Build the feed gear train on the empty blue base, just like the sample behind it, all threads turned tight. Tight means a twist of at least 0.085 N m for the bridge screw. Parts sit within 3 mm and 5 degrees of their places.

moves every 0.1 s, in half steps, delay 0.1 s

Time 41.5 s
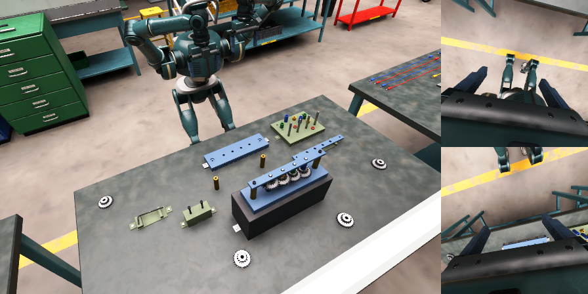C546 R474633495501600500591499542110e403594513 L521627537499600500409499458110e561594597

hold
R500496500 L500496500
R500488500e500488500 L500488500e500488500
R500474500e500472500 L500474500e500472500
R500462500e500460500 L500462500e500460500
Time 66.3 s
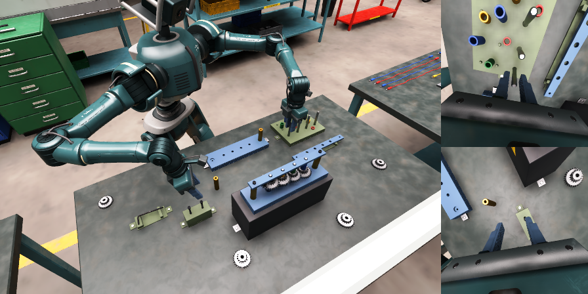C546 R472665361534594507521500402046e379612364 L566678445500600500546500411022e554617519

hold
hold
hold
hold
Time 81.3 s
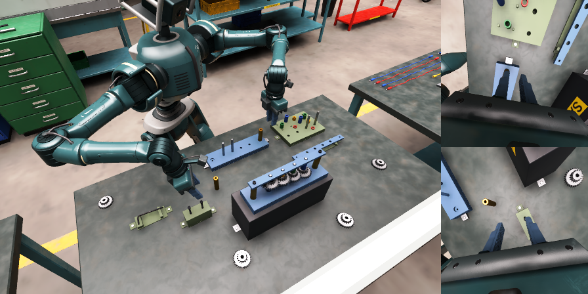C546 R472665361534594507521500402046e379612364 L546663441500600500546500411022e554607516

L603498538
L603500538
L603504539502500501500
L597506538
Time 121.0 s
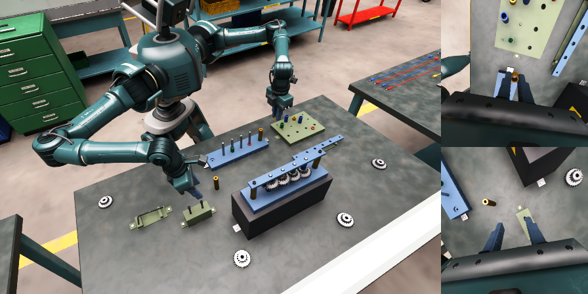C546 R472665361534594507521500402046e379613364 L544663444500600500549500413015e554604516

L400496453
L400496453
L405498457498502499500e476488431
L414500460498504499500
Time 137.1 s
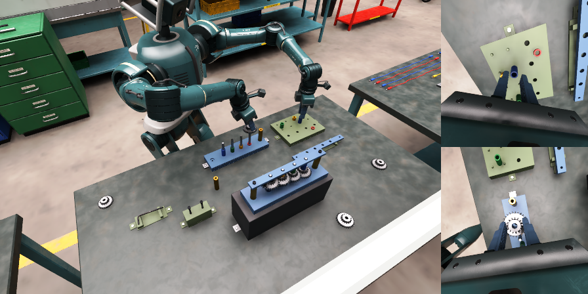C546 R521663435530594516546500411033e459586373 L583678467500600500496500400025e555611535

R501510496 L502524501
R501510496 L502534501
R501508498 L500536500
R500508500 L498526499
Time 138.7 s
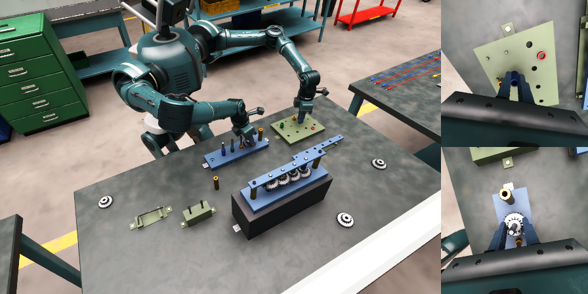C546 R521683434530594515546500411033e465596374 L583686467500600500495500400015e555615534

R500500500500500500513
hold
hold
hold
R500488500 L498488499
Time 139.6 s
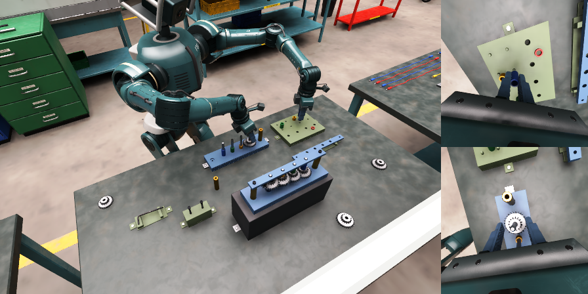C546 R521674434531594515546500411046e461589373 L580677465500600500497500400015e555611535

R502424442 L419454457501482498500
R503448419 L414462453500480500500
R505476407 L414468453499478502500e499476464
R504504403 L412470453500478500500
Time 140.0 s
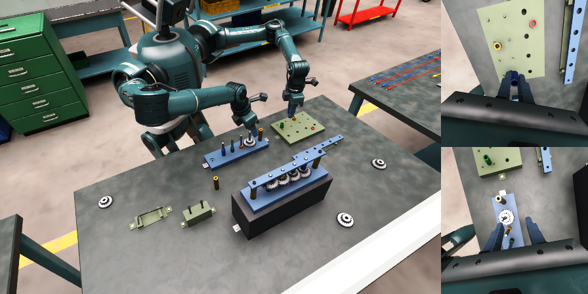C546 R522660421531594516546500411046e448587366 L563668456500600500512500401015e555606529

R503526404 L412470453500478500500
R502534404 L410470452500478500500
R502528402 L410472452500476500500
R503520413 L412474453498476499500
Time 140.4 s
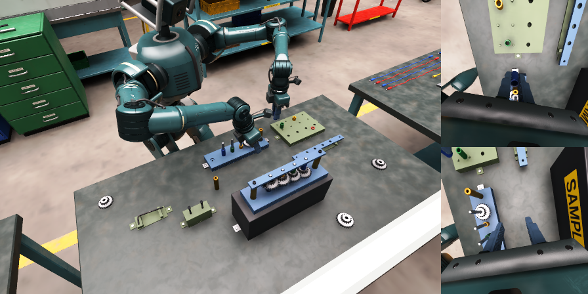C546 R522664403530594516546500411046e442592362 L546662447500600500525500403015e554602521

R502514434 L410478452498478499500
R503510459 L416490454500480500500
L427506460499484502500e481492441
Re501494503 L448520473499488502500
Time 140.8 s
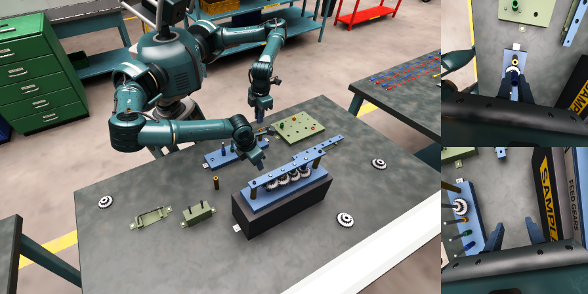C546 R523667388531594516546500411046e437597359 L526658436501600501542500409015e550599505

L475526488
L492524498
L500516500
L500508500
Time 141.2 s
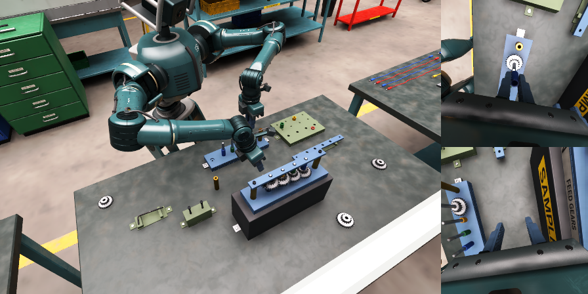C546 R523667388531594516546500411046e437596359 L520663433500600500545500411015e549600502

hold
hold
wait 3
L502506501
L499512502498500499500
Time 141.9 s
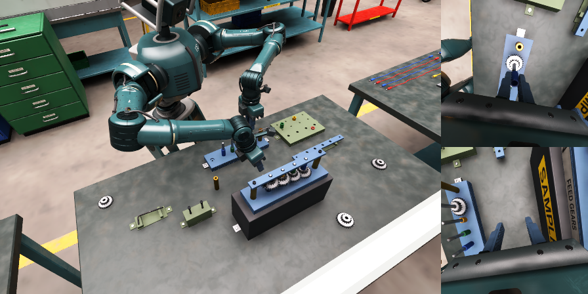C546 R523667388531594516546500411046e437596359 L520664433500600500545500411015e549601502

L499514502
L499510502
L500510500
L500516500
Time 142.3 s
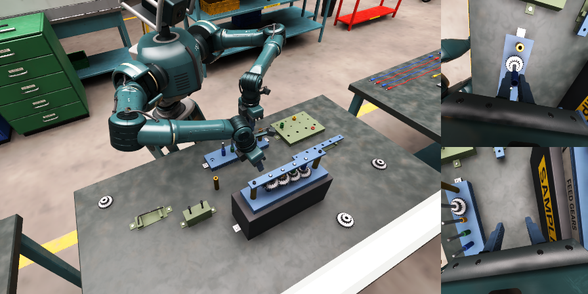C546 R523667388531594516546500411046e437596359 L520666434500600499545499411015e550602502

L500530500
L500542500
L500546500
L500542500
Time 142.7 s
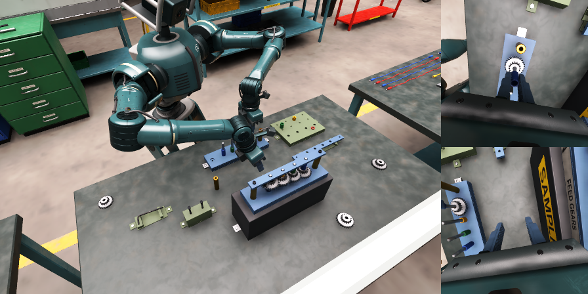C546 R523667388531594516546500411046e437596359 L520673434500600500545500411015e550606502

L500530500
L500516500
L500508500
hold
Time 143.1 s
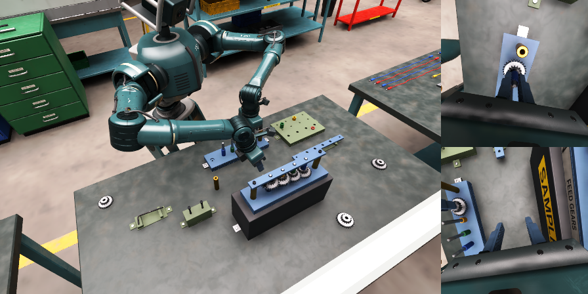C546 R523667388531594516546500411046e437596359 L521679434500600500546499411015e550609501

hold
L500502500500500500510
hold
hold
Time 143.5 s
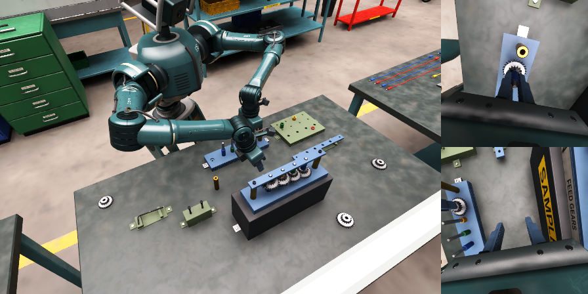C546 R523667388531594516546500411046e437596359 L521679434500600500546499411022e550609501

hold
L500488500
L500468500
L499446502
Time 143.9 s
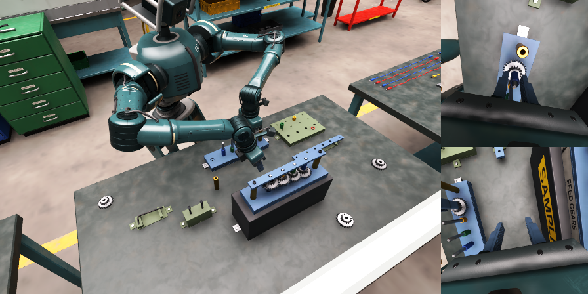C546 R523667388531594516546500411046e437596359 L521677434500600499546499411025e550607502

L500426506
L505428525
L509446551
R500500500 L508478559
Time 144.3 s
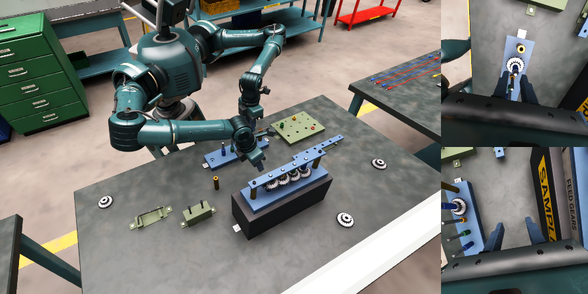C546 R523667388531594516546500411046e437596359 L521663437500600499545499411025e551600508

L505510542
L502522520
L500516506
hold
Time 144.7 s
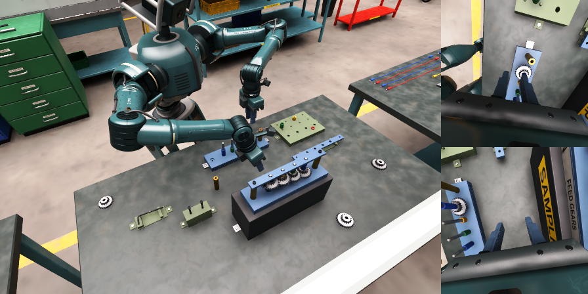C546 R523667388531594516546500411046e437596359 L522664445500600499545499411025e553601513

hold
hold
B500501498
B499503493
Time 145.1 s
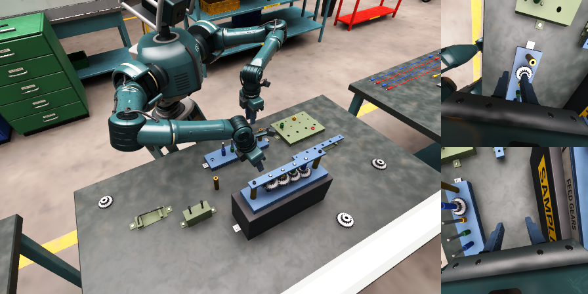C546 R523667388531594516546500411046e437596359 L522665445500600499545499411025e553601513

B498507486
B497511478
B497514471
B496517463
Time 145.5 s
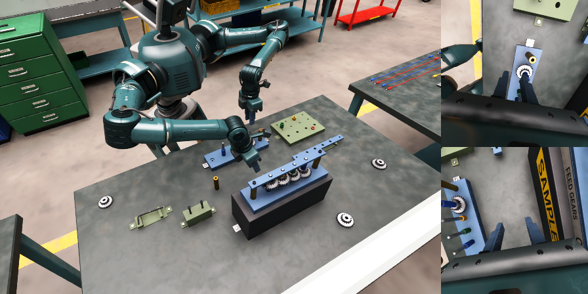C546 R518667387532594514540500409046e431596363 L521665444500600499540499408025e555601510

B496521456
B495524450
B495527444
B494529439
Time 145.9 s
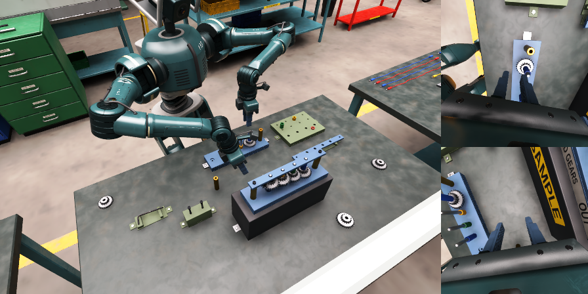C546 R507667385533594509527500404046e417596375 L517665442500600499526499404025e561601502

B494532433
R500500500 B494534429
B494536425
B493538421
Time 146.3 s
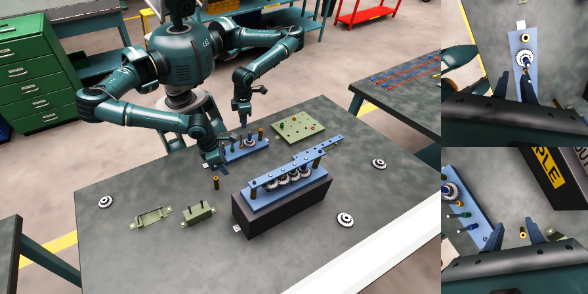C546 R492667386534594503509500400046e404596389 L513665439500600499509499400025e566601493

B493539418
B493540417
B494540415
B494540415
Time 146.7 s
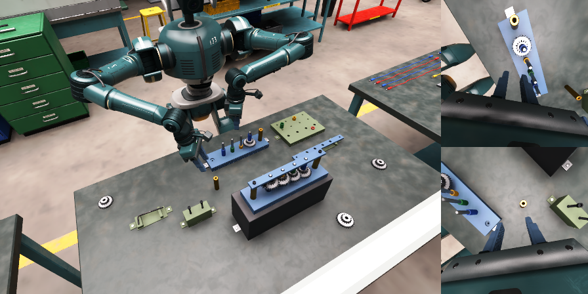C546 R471667392534594494482500402046e386596421 L505665437500600499482499402025e571601473

B493541415
B493541416
B493540417
B493539419
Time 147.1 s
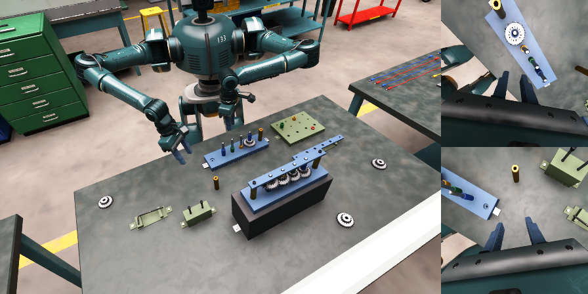C546 R454667402531594485458500409046e378596452 L498665438500600500458499409025e571601455

B493537422
B494535425
B494533430
B494531435
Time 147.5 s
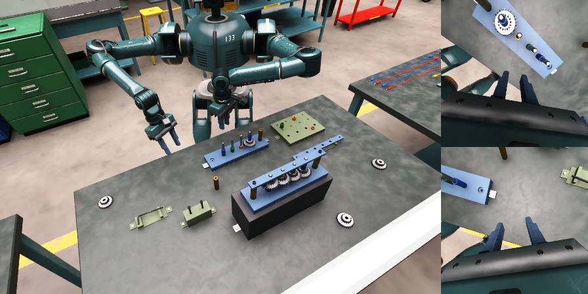C546 R441667414527594479439500421046e378596479 L492665439500600500439499421025e567601440

B495529439
B495526445
B495523452
B496520458
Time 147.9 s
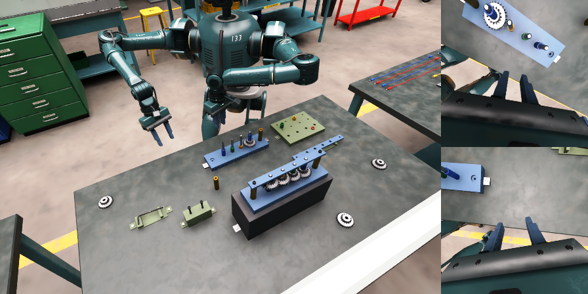C546 R433667425523594475427500432046e382596499 L488665441500600500427499432025e562601430

B497517465
B497513472
B497509480
B498506487
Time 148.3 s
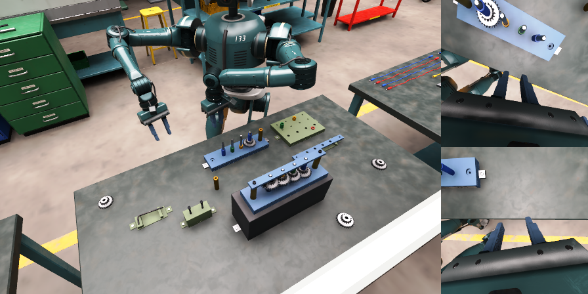C546 R430667431521594473421500438046e386596510 L486665442500600500421499439025e559601425

hold
hold
hold
hold
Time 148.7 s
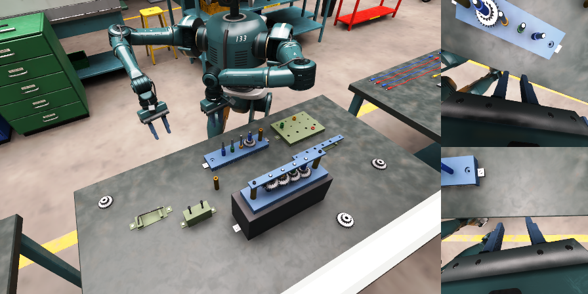C546 R430667432521594473421500439046e386596511 L486665443500600500420499439025e558601425

hold
hold
L525496493500498500521
L554490488
L582488480500496500500
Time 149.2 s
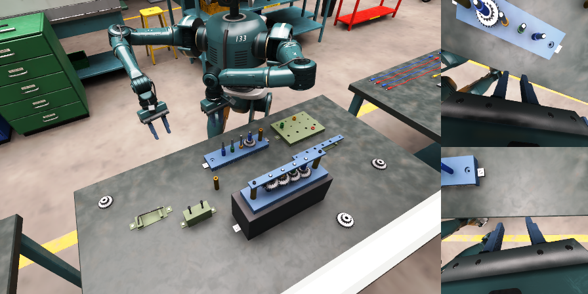C546 R429667432521594473421500439046e386596511 L489664442500600500421499439034e564601425

L596492476500496500500
L605496475500494500500
L607502476501492498500
L607506476501492498500
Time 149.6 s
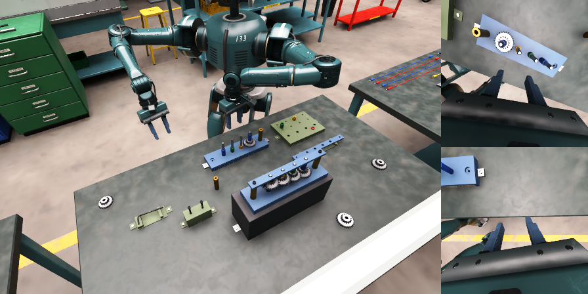C546 R430667432521594473421500439046e386596511 L509663437499600499423499436046e587603429

L605510475501492498500e606512549
L605514475501494498500e599510557
L605514475500494500500
L605512475500494500500
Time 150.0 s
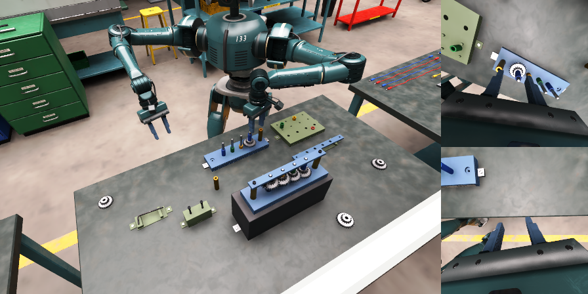C546 R430667432521594473421500439046e386597511 L532665431499600500427499432046e609606442

L605512475501492498500
L602514476501494498500
L603514474501494498500
L605512475501494498500
